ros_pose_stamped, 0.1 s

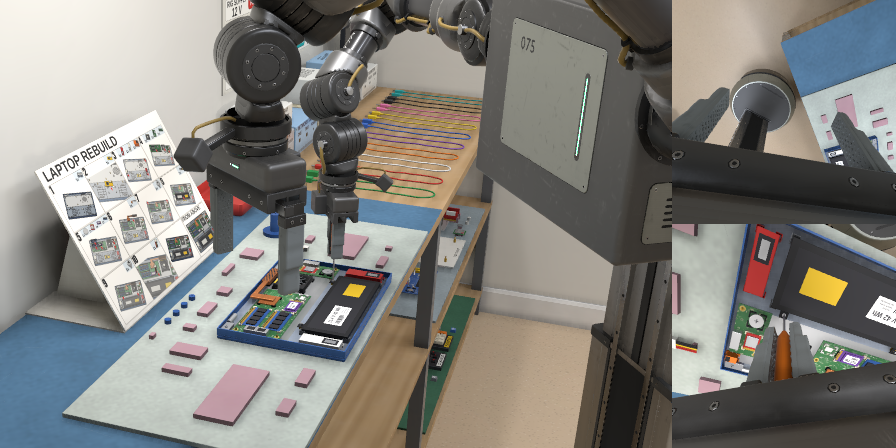R 224 -504 87, 0 0 -100, 4 100 0, 14. L 530 125 371, 0 0 -100, 34 -94 0, 110. Base. Camera 742 981 766, -31 -88 -37, -95 31 4
right_pose: {position: {x: 0.2239, y: -0.5045, z: 0.0870}, orientation: {x: 0.019, y: 1.000, z: 0.001, w: 0.000}}
right_gripper: {position: 0.0136}
left_pose: {position: {x: 0.5301, y: 0.1246, z: 0.3705}, orientation: {x: -0.985, y: -0.174, z: 0.000, w: 0.002}}
left_gripper: {position: 0.1100}
base: {forward: 0.0000, left: 0.0000, turn_left: 0.000}

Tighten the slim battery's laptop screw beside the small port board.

right_pose: {position: {x: 0.2232, y: -0.5035, z: 0.0809}, orientation: {x: 0.196, y: 0.981, z: 0.003, w: -0.001}}
right_gripper: {position: 0.0000}
left_pose: {position: {x: 0.5308, y: 0.1232, z: 0.3706}, orientation: {x: -0.985, y: -0.174, z: 0.001, w: 0.002}}
base: {forward: 0.0000, left: -0.0001, turn_left: 0.000}
